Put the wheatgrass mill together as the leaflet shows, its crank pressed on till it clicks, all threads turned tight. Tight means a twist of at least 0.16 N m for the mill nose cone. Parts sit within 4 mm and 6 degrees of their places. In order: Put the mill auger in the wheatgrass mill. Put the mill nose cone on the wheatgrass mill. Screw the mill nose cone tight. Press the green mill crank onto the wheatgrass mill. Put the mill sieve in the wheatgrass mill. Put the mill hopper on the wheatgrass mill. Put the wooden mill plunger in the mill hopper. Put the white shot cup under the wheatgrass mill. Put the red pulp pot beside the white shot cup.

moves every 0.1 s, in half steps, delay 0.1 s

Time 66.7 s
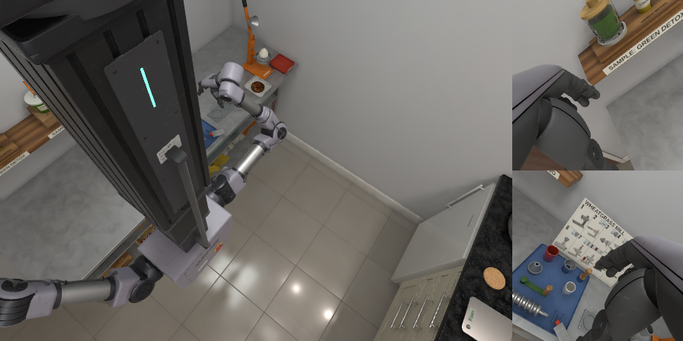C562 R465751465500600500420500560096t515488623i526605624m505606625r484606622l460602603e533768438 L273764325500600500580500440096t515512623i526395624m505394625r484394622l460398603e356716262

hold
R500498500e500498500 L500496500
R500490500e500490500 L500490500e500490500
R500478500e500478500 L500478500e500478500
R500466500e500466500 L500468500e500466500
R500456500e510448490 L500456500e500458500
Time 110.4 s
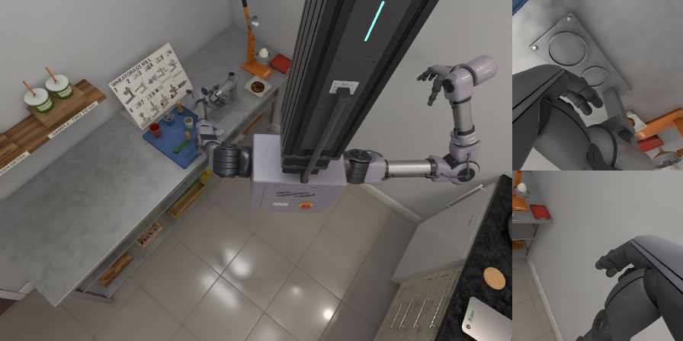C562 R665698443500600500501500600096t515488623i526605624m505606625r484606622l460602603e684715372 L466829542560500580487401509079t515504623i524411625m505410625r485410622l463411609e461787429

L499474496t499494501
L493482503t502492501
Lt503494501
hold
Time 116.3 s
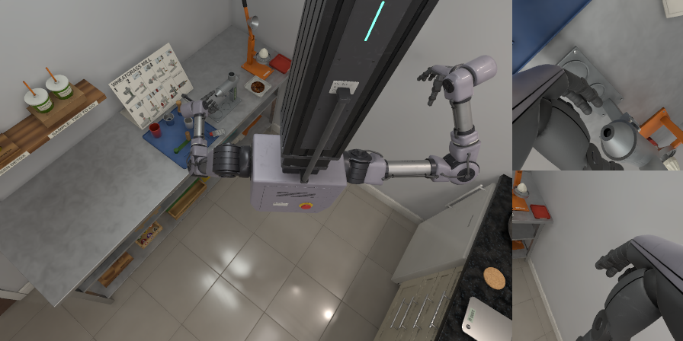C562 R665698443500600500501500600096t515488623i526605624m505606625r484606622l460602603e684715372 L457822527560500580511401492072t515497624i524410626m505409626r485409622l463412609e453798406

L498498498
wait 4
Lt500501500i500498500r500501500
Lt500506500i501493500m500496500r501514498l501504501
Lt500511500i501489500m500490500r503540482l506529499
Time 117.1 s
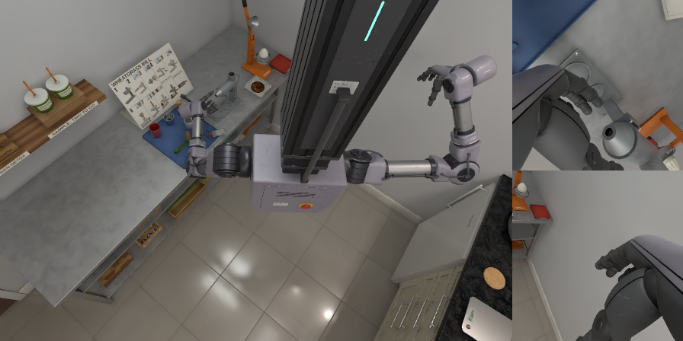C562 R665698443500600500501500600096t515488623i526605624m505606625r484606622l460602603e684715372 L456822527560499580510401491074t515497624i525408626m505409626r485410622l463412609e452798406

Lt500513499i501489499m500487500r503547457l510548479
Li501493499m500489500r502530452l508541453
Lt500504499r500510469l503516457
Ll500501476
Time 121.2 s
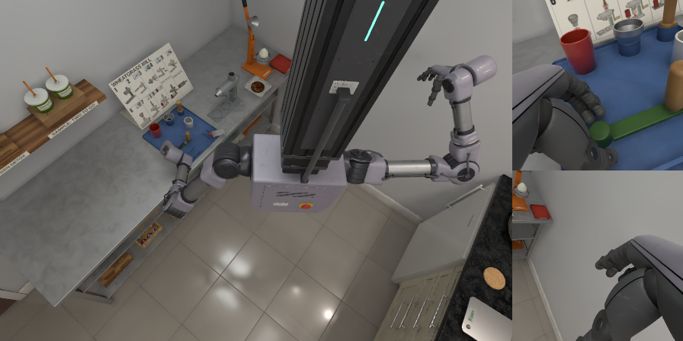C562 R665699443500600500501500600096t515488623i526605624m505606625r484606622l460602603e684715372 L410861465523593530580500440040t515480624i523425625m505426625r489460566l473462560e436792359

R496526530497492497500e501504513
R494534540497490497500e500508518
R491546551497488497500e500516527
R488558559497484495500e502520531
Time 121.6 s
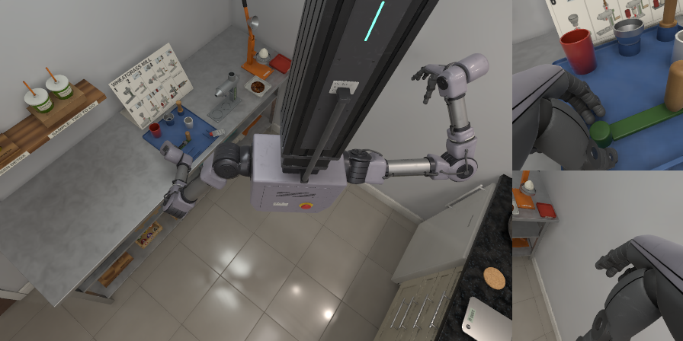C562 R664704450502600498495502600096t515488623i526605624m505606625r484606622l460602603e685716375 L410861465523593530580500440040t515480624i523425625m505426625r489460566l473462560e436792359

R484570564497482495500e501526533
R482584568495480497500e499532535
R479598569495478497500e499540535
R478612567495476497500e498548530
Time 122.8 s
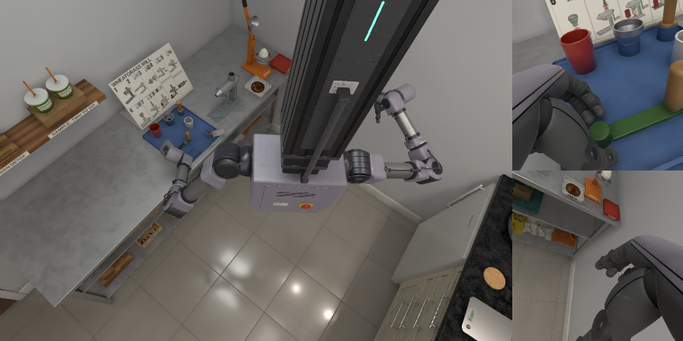C562 R649786477510599492452512587096t515488623i526605624m505606625r484606622l460602603e679755385 L410861466523593530580500440040t515480624i523425625m505426625r489460566l473462560e436792359

R480672461504508493500
R478666442504510491500
R479652426502510490500
R482638412500510490500
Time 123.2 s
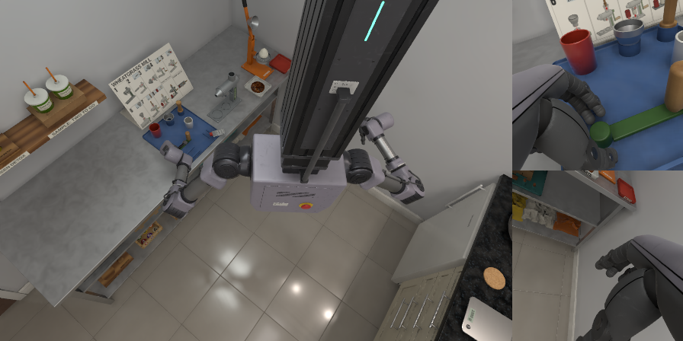C562 R645816469514599493457512589096t515488623i526605624m505606625r484606622l460602603e672771375 L410861465523593530580500440040t515480624i523425625m505426625r489460566l473462560e436792359

R482622402500510490500
R485602397499510487500
R486588393499510487500 L500500500
R487570395499508487500
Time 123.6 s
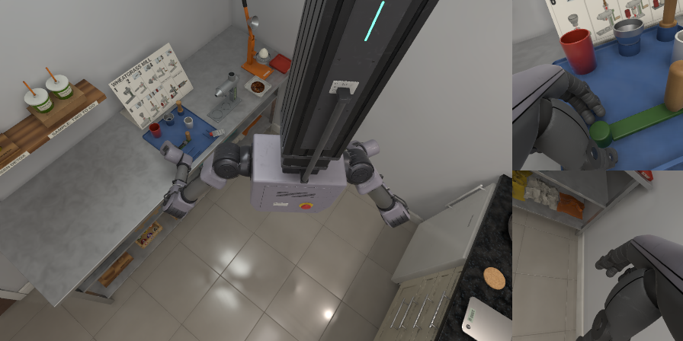C562 R642842446522597491465516592096t515488623i526605624m505606625r484606622l460602603e655785349 L410861465523593530580500440040t515480624i523425625m505426625r489460566l473462560e436792359

R491556398497508485500
R493542407497506485500
R493532417496506489500
R495524425496504489500
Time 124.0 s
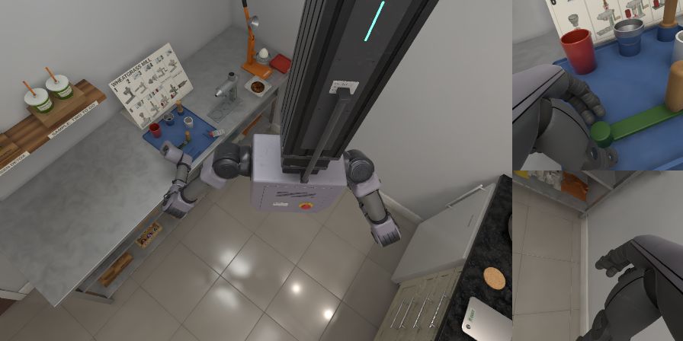C562 R640851428529595489471520594096t515488623i526605624m505606625r484606622l460602603e645786334 L410861465523593530580500440040t515480624i523425625m505426625r489460566l473462560e436792359

R496516440496502491500
R495510456497502493500
R498506469497502495500
R500504482
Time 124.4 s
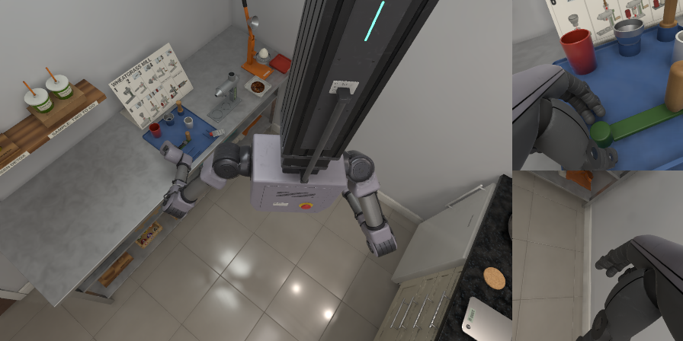C562 R639854416535593486475524594096t515488623i526605624m505606625r484606622l460602603e637782323 L410861465523593530580500440040t515480624i523425625m505426625r489460566l473462560e436792359

hold
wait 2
Lt500497500i500502500m500502500
Lt500494500i500504500m500505500
Li500504500
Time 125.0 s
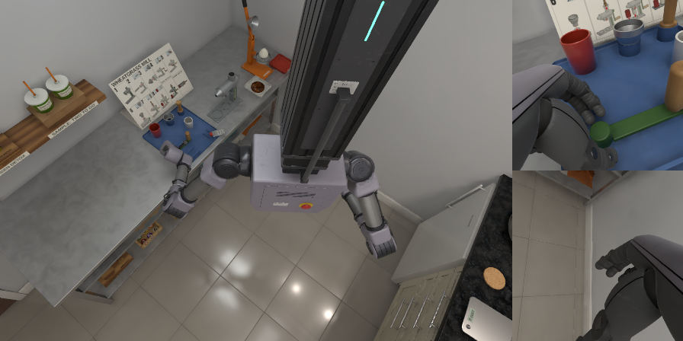C562 R640854415535593485475525594096t515488623i526605624m505606625r484606622l460602603e636782322 L410861465523593530580500440037t515479624i523426625m505427625r489460566l473462560e436792359

Lt500495500i500504500m500505500
Lt500496500i500504500m500505500
Lt500496500i500504500m500505500
Lt500496500i500504500m500505500
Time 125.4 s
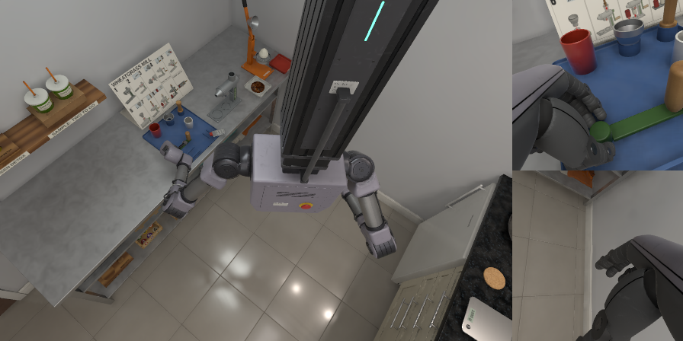C562 R640854415535593485475525594096t515488623i526605624m505606625r484606622l460602603e637782322 L410861465523593530580500440025t515472624i522432625m505433625r489460566l473462560e436792359

Lt500498500i500504500m500501500
Lt500501500i500504500
Li500505500
Lt501487497i500504499m500506498r500500499l500500499
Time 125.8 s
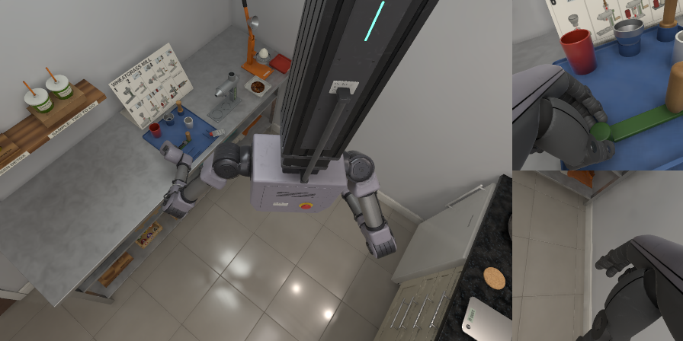C562 R640854415535593485475525594096t515488623i526605624m505606625r484606622l460602603e637782322 L410861465523593530580500440022t515473625i522436625m505435626r489460566l473462560e436792359

Lt503469488i499512496m500514494r500500497l500500497
L500494500t503468487i499512495m500514494
L500470500t503468486i499515494m500516493r500500497l500500498
L505444497498500502500t504467485i499518493m500518492r500500497l500500498
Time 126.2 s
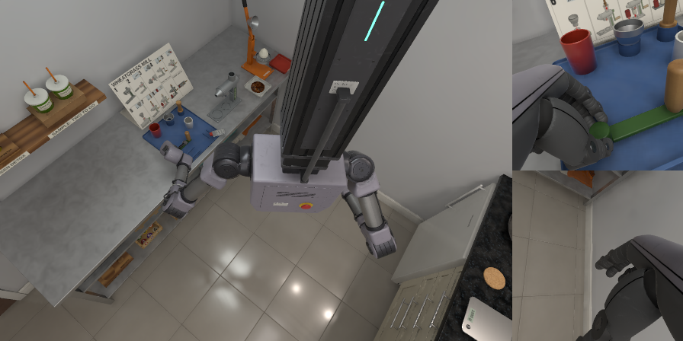C562 R640854415535593485475525594096t515488623i526605624m505606625r484606622l460602603e637782322 L410860465523593530580500440017t515468624i522436625m505436625r489460563l473462557e434791359

L523422487483498511500m500519491r500500497l500500498
L547416471467494520500t505462481i498521492m500521490r500500497l500500498
R502498500500500498500 L570420458453492527500t506458477i498523490m500523488r500499497l500499498
L579426447444492531500t507456474i498524489m500524487r500499497l500499498
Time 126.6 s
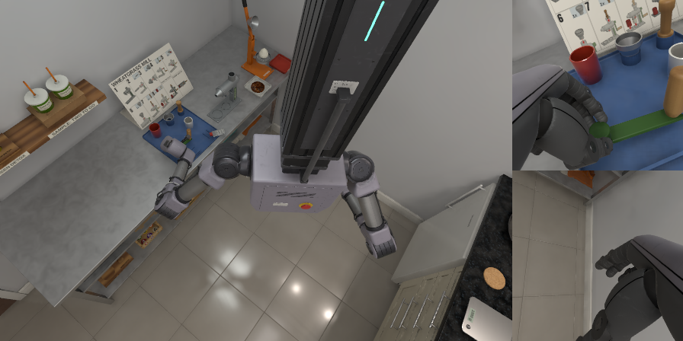C562 R640854415535592485475525594096t515488623i526605624m505606625r484606622l460602603e636782322 L416845461513598516582499442016t515468624i522437625m505436625r489460559l473462554e431788357

L585428444438492534500l500499498
L583434448440492530500r500499498l500499498
L572448458450492524500i498525489
L554462466461494518500
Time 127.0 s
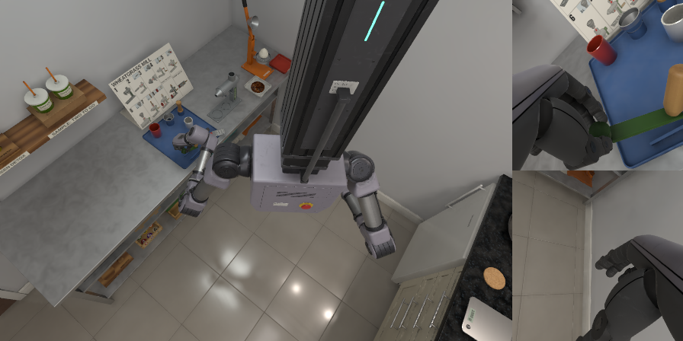C562 R640854415536592485475525594096t515488623i526605624m505606625r484606622l460602603e636782322 L431831448491597477586496449016t515467624i522436625m505436625r488458556l472461552e461807370

L528480481477496512500
L511492494
hold
L500500500
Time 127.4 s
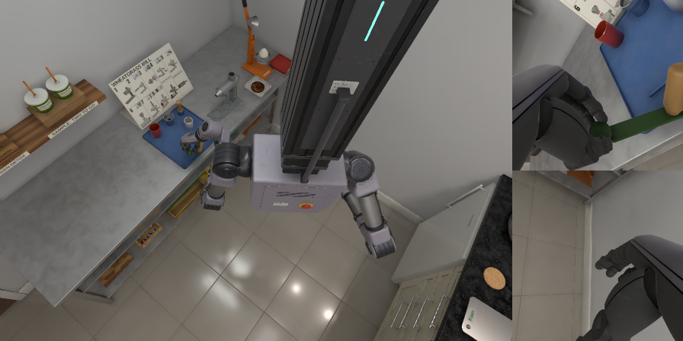C562 R640854415536592485475525594096t515488623i526605624m505606625r484606622l460602603e636782322 L436827445485592464587495451016t515467624i522436625m505436625r488458556l472460551e470810374

hold
B504497498
B511493496
B519487493
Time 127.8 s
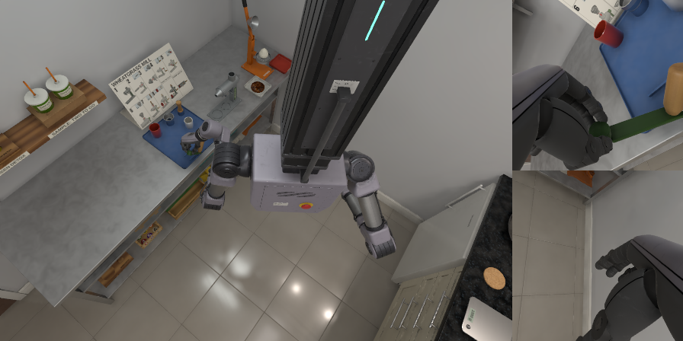C562 R640854415535592485475525594096t515488623i526605624m505606625r484606622l460602603e636782322 L437827445485592464587495451016t515467624i522436625m505436625r488458556l472460551e470809374

B527482490
B535476486
B542472483
B547468481
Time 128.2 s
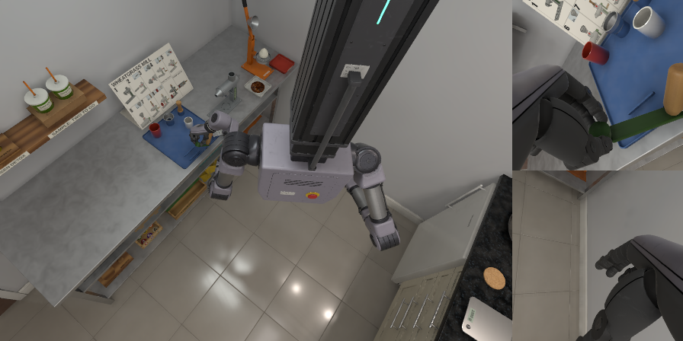C562 R650854424535592484478525594096t515488623i526605624m505606625r484606622l460602603e642782330 L447827461484592465585495448016t515467624i522436625m505436625r488458556l472460551e477809386

B552464480
B556461478
B559459477
B560459476
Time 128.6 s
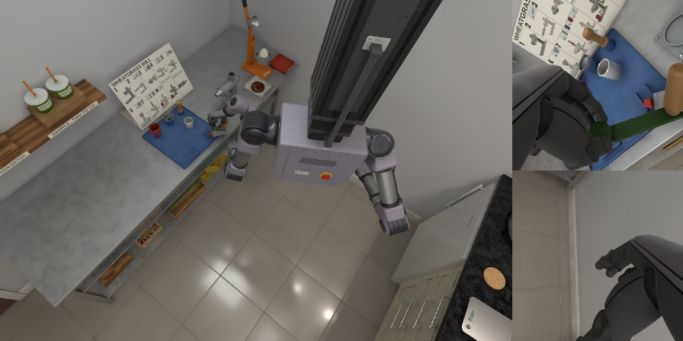C562 R671854441534592482484524596096t515488623i526605624m505606625r484606622l460602603e658782349 L472827491482592466582495443016t515467624i522436625m505436625r488458556l472460551e498810418

B561458476
L502500502500500498500 B559459476
Lt507457476m500525487r500499500l500499499 B558460477
B556461478
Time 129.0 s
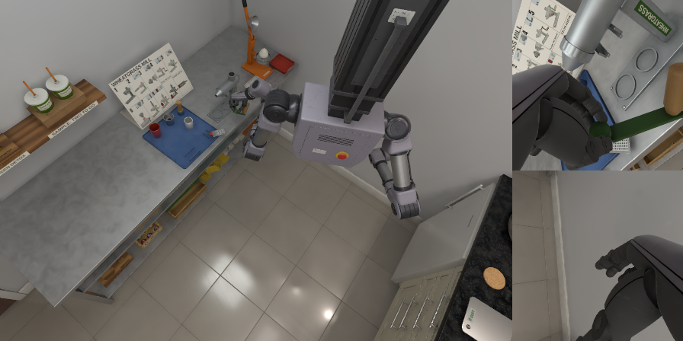C562 R691854454533592480490525596096t515488623i526605624m505606625r484606622l460602603e670782361 L495827517480592467578495438016t515467624i522436625m505436625r488458556l472460551e514809438

B551464480
B547467481
B542471483
B535477486
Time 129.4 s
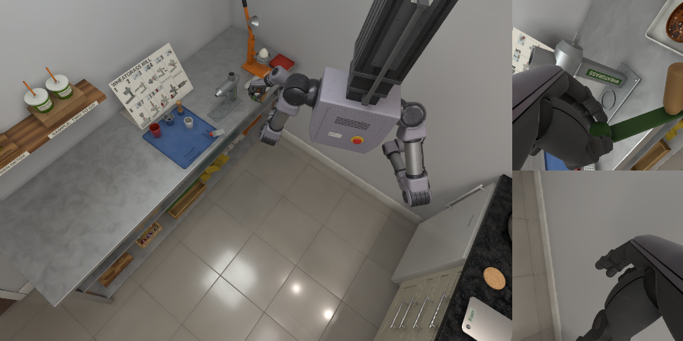C562 R713854468531592478496525597096t515488623i526605624m505606625r484606622l460602603e688782378 L521827542478592468574495433016t515467624i522436625m505436625r488457556l472459551e538809466

B529481489
B520486492
B512492495
hold
